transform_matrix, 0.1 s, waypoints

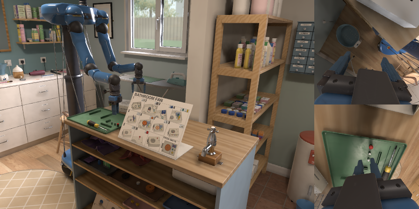R 528 -509 96, 0 0 -100, -5 -100 0, 23. L 499 54 104, 0 -1 -100, -99 -17 0, 94. Base. Camera 1185 -1917 639, -24 92 -30, 97 26 2
right matrix: 0.999 -0.046 0.000 0.528 -0.046 -0.999 0.004 -0.509 0.000 -0.004 -1.000 0.096; gripper: 0.023
left matrix: 0.170 -0.985 0.003 0.499 -0.985 -0.170 -0.005 0.054 0.006 -0.002 -1.000 0.104; gripper: 0.094
base: 0.000 0.000 0.000

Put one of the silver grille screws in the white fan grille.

right matrix: 0.994 -0.113 0.004 0.528 -0.113 -0.994 -0.001 -0.522 0.004 0.000 -1.000 0.085
left matrix: 0.170 -0.985 0.003 0.499 -0.985 -0.170 -0.005 0.054 0.006 -0.002 -1.000 0.103
base: 0.000 0.000 0.001
